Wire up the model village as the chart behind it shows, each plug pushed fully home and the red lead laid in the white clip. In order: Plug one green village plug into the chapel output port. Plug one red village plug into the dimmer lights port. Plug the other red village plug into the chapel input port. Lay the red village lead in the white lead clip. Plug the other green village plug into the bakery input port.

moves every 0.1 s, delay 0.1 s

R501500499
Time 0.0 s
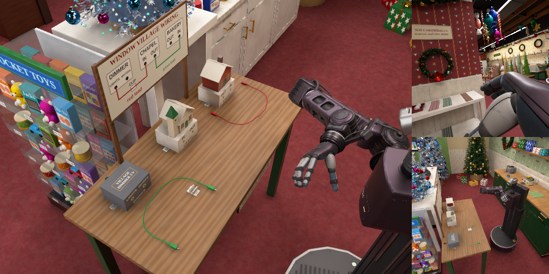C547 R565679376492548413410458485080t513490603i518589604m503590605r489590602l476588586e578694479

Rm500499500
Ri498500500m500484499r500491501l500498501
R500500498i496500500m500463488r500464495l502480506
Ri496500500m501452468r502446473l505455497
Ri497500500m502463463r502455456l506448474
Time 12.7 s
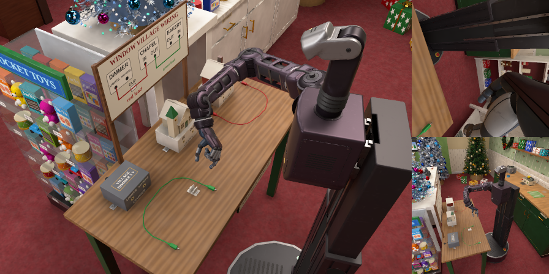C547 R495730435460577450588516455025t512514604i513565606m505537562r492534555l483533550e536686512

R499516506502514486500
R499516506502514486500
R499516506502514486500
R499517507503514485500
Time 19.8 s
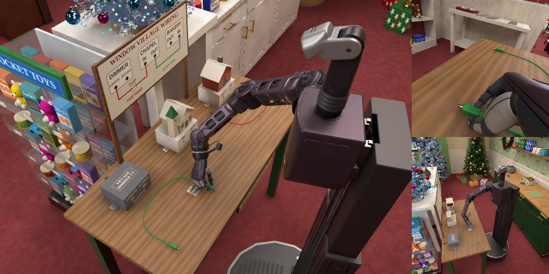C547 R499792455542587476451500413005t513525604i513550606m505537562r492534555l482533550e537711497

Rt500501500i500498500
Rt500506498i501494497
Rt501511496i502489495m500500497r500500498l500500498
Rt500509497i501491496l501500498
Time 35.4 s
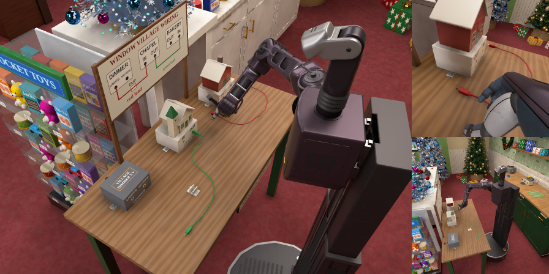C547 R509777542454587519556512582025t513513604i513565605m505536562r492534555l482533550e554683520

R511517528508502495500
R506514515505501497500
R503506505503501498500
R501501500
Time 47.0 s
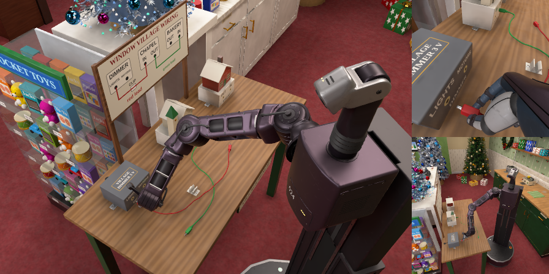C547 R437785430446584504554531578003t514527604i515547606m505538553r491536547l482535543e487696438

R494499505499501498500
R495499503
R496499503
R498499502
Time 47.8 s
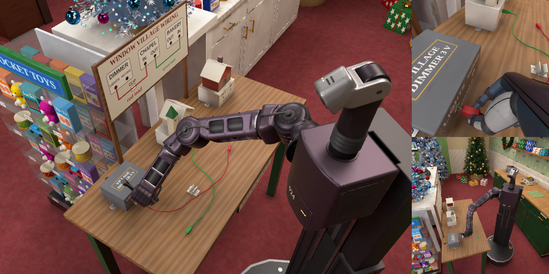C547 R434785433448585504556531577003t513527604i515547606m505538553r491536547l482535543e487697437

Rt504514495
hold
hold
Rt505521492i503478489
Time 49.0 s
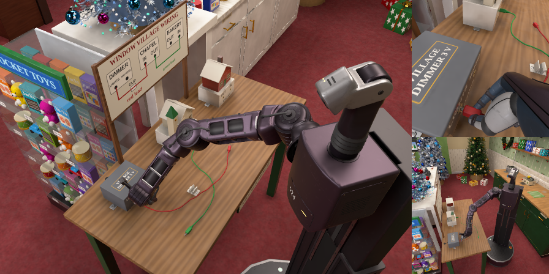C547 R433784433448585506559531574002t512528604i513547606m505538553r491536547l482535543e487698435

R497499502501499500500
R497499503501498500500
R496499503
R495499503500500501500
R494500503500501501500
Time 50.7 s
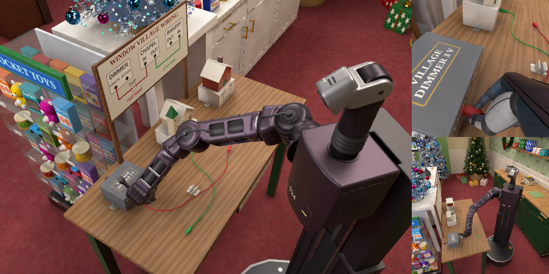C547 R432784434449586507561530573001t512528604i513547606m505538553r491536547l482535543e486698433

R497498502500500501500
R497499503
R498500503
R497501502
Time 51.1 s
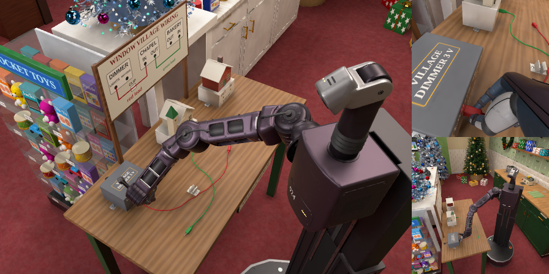C547 R432784434448585507561531573001t512528604i513547606m505538553r491536547l482535543e486698434

hold
hold
R497500502
hold
hold
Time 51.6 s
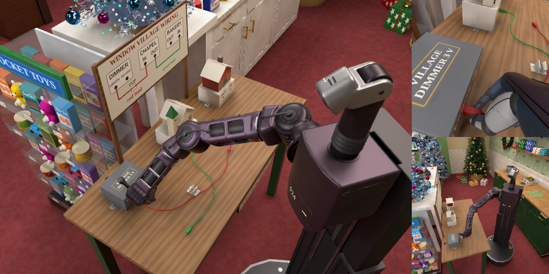C547 R432784434448585507560531573001t512528604i513547606m505538553r491536547l482535543e486698433

R499500501500498500500
R501500500500495500500
R503500499500494501500
R505500499500494501500
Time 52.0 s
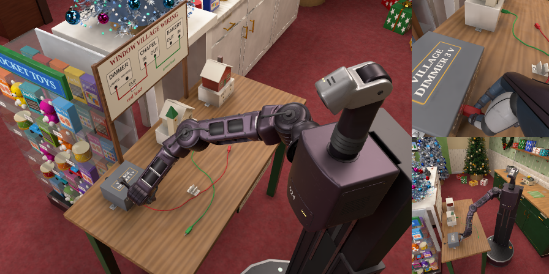C547 R432784434448585504556531576002t514528604i513547606m505538553r491536547l482535543e487697436

R504500499500496500500
hold
R503499499
hold
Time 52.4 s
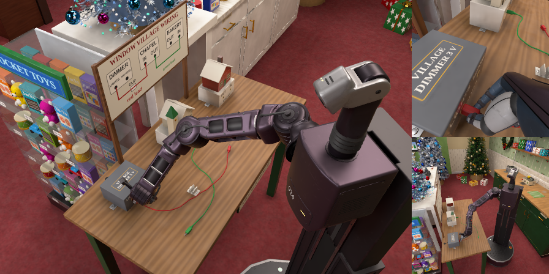C547 R433784434448585502554531579002t516528604i514547606m505538553r491536547l482535543e487697437

hold
R503499499501500500500t503519493i504479491
R503499499501500501500t501506499i501494498
Rt500499500i500501500
Rt500497500i500503500
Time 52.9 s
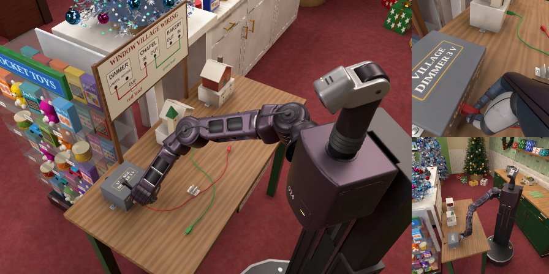C547 R433784434447585503553531579003t516527604i513547606m505538553r491536547l482535543e487697437

Rt500496499i499506499
Rt498492500i499512499m500501503r500500501l500498502
R502496499i499510499m500500504r500498505l500498505
R504491498500500499500t498498500i500506500m500497505r500499504l500499503
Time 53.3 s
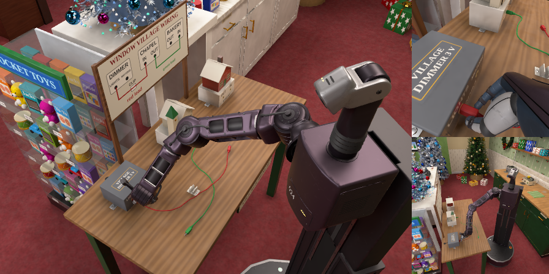C547 R433784433447585503553531579013t515520604i513555605m505538554r491536547l482534544e487696437

R510484494t498502500i500501500m500499505r500498506l501500502
R516480490i500499500l501500501
R518481489m500501503r500499504e499484513
R516486490l500500501e498485508
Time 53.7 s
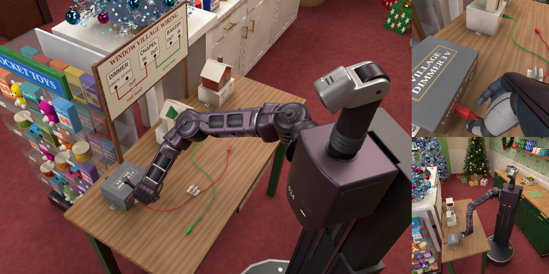C547 R437778431448585503553531579014t513521604i513559605m505537560r491534554l482533547e487691443

R510493493m500500502l500500501e498491503
Rl500500501e499497500
Rl500500501
Rm500500501l500500501
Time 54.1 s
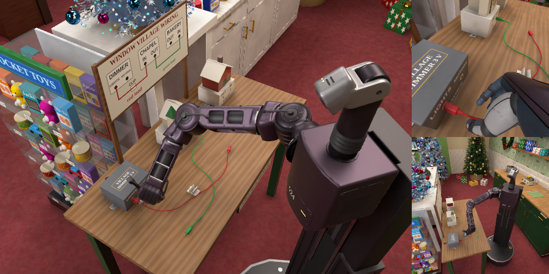C547 R441776429448585503553530579014t513521604i513558605m505537562r491534555l482533548e486689443

Rl501500501
R508497503t500492500i500507500l501500501
R520494509500502500500e504489516
R531493519501506499500l500500501e506486521
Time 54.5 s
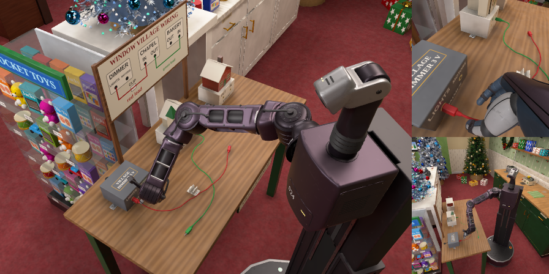C547 R444775430448585503554530578021t513516604i513563605m505537562r491534555l482533549e487687446

R539495527502513497500e509489523
R543497532504517496500e510490522
R543499533504519496500e509492519
R542500535505520495500e511494519
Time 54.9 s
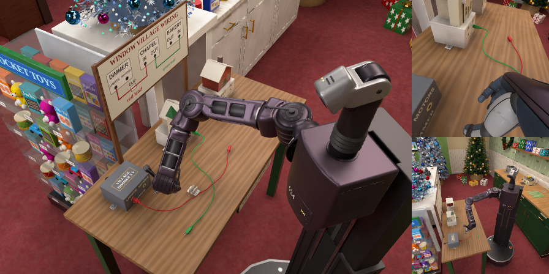C547 R460774443453587516570525567025t513513604i513565605m505537562r491534555l482533550e490683454

R541501535505520495500e514498520
R542502536505519495500e516499521
R542502536504519496500
R540502535504519496500
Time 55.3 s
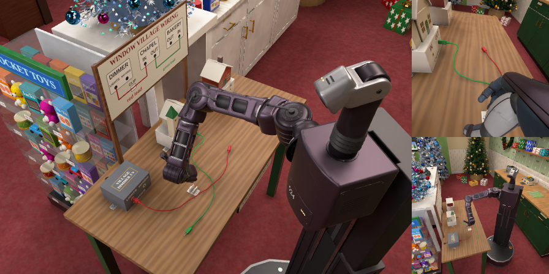C547 R475774456464588531585518550025t513513604i513565605m505537562r491534555l482533550e495682461

R540503535504519495500
R540504536505519495500
R540504537505520496500
R539505536504519496500
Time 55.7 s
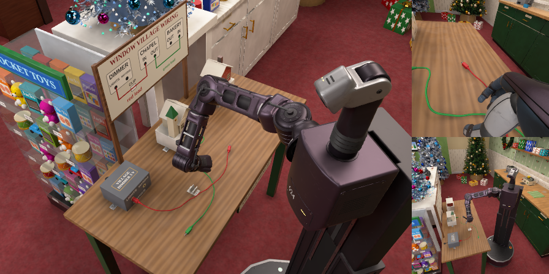C547 R493776473481587545597509523025t513513604i513565605m505537562r491534555l482533550e504682470

R539506537504519496500
R539507537504519496500
R538508536504519496500
R534510532504517496500
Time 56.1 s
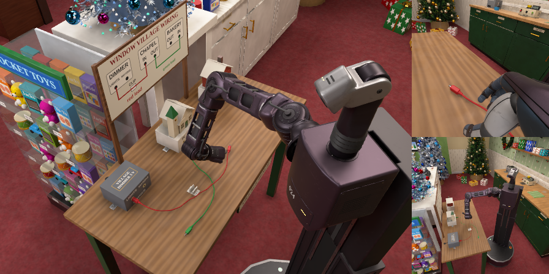C547 R510779489499585553600503496025t513513604i513565605m505537562r491534555l482533550e510683475

R525512524503514497500
R516510515502510498500
R507505506
hold
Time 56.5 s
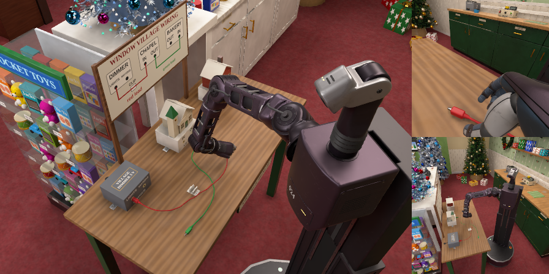C547 R517783496510583555598500482025t513513604i513565605m505537562r491534555l482533550e512686475

hold
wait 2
R503502505t500506500i500495500
R505506511501501499500
R507510515501502499500
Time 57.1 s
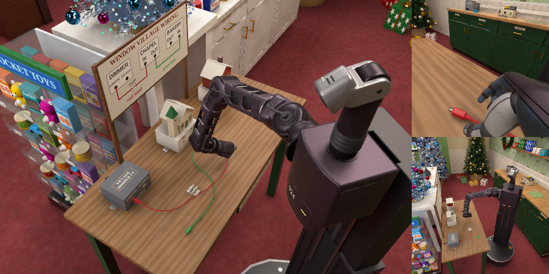C547 R518784498510583555598500482020t513517604i513562605m505537562r491534555l482533550e512687474

R506513514500502500500t500504500i500496500
R505514510t500504500i500496500
R503514505t500504500i500496500
R502512501t500504500i500496500
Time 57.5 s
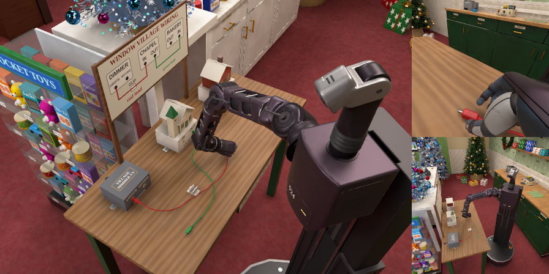C547 R520790503511583555598500480013t513521604i513558605m505537562r491534555l482533550e512693472

R501509500t500504500i500496500
R500505499t500504500i500496500
Rt500504500i500496500
Rt500504500i500496500
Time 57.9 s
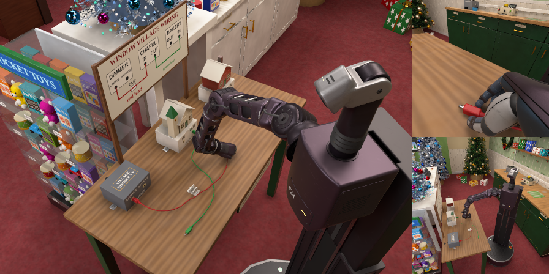C547 R520792503511583555598500480007t513525605i513553605m505537562r491534555l482533550e511696470

Rt499504500i500495500
Rt499505500i500495500
Rt499502500i500499500
Rt500506498i501495498m500500499
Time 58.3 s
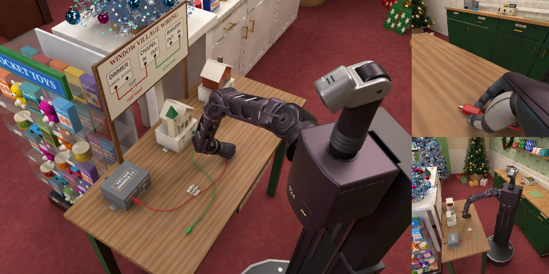C547 R520792503511583555598500480003t513527605i513551606m505537562r491534555l482533550e511696470

Rt500511496i502490496m500500497r500500498l501500498
Rt500513495i502488495
Rt500506498i501495498m500500497r500500497
Rm500500497l500500498
Rr500500498
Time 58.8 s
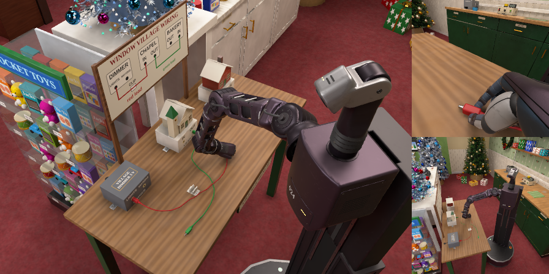C547 R520793503511583555598500480002t513529604i513550605m505537559r491533553l482533548e511696470

Rm500500497r500500498l500500498
hold
hold
R499490498500497500500m500500499r500501498l500501499
R496481497500494501500
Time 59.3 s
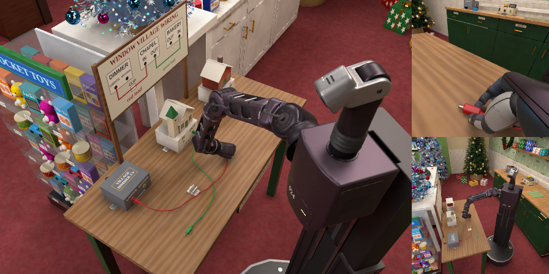C547 R520792503511583555598500480002t513529604i514550605m505537556r492533551l482533546e511695471

R492478497500488501500
R489482496499484502500
R485486495499482502500i501494498r500501499l501500499
R482489495499482502500
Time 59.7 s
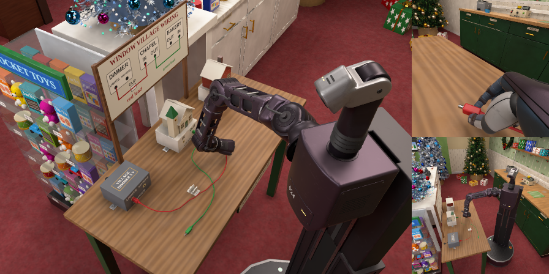C547 R517785502502584555600501495002t513529604i514550605m505537555r492534550l482534545e512687475

R480492495500481502500
R480494495500481503500i500495499
R480496495499481503500e503498503
R480498496499481502500e505500503
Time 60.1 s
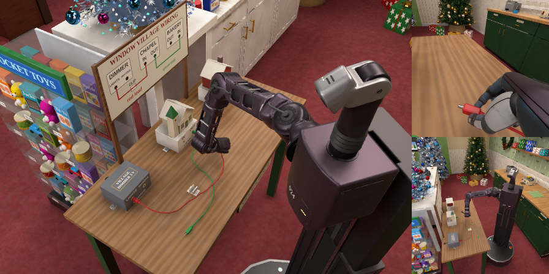C547 R509782500485584553598505521002t513528604i514550605m505537555r492535549l482534544e513684476

R480499497499482502500
R480500498499482502500
R479501498499481502500
R479502499500481503500
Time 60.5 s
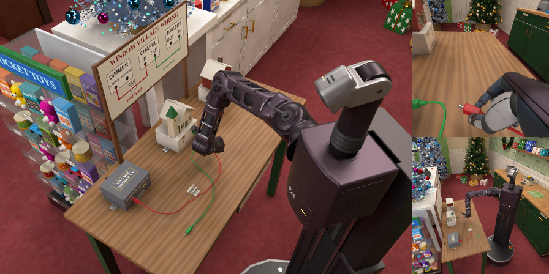C547 R499782499468584544588508548002t513529604i513551605m505537555r492535549l482534544e514683477

R479502501499481503500
R480502502499481502500t501507498i501492498
R480503504499481502500t501508497i501491497m500501499r500501499l500501499
R481504505499482503500t501507498i501493498m500501498
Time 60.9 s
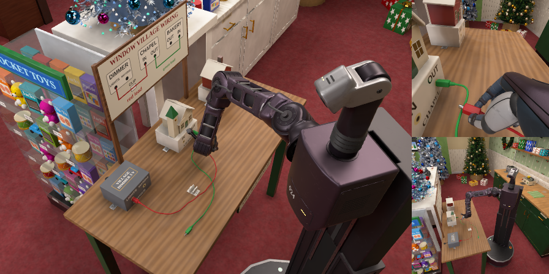C547 R491783499457583534574511567002t513529604i513550605m505537555r492535549l482534544e514683477

R484503506499484502500t501506498m500500499
R489502505500488502500t501508498i501493498
R494501503t500507498
R498500500500498501500t500506498i501494498
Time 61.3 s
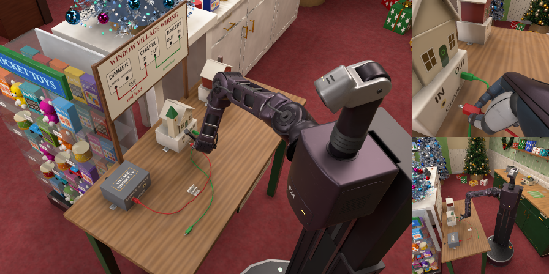C547 R484784502448582522556514582002t514529604i513550605m505537554r492536548l482535543e514684477

Rl500499501
Rm500500501r500500501
hold
R500499500t500507498i501493498
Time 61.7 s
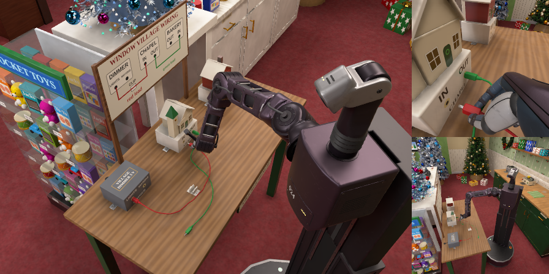C547 R483784502447582522556514582002t513528604i513550605m506537555r492536549l482534544e514684477

R497499501500499499500t500508498
R494499503499499499500m500500499r500500499
R492499504499499498500
R493499504499498498500
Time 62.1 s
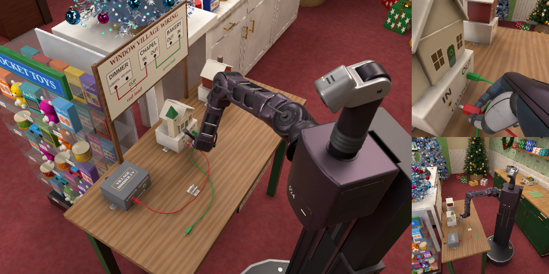C547 R481784503448583520555514582002t513529604i513550605m506537554r492536548l482534544e514684477

R494499502
R496499502
R496499501
R497499501
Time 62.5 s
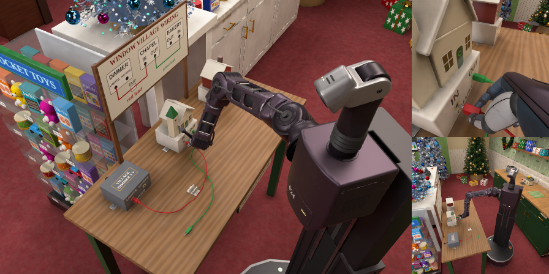C547 R479784504449584519554514583002t513529604i513550605m506537554r492536548l482534544e514684477

R497499501
R497499501
hold
R498500500500500500500t502508498i502490497l500501499
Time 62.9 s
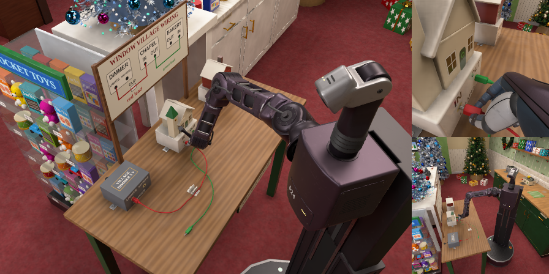C547 R478784505449584519554514583002t512529604i513550605m506537554r492536548l482534544e513684476

Rt503510497i502488496m500501499
Rt503512496i502487495r500501499
Rt503514495i502486494
Rt504520492i504480491
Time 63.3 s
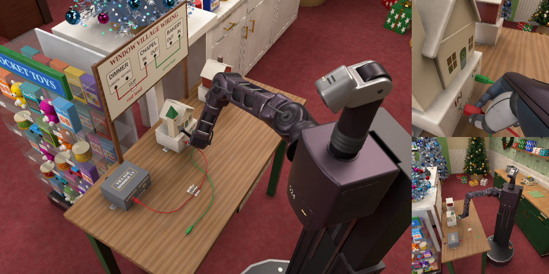C547 R478784505449584519554514583002t512529604i513550605m506538553r492536547l481535543e513684476

Rt505525489i505476488
R498499500500501500500
R497499500500502500500i505476488
R496499501500503500500
R495500501500503500500
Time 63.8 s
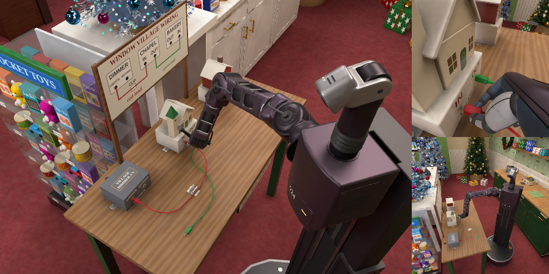C547 R478784505449584520555514582001t512530604i513549605m506538553r492536547l481535543e513684476

R495500501500503500500
R495500501
hold
hold
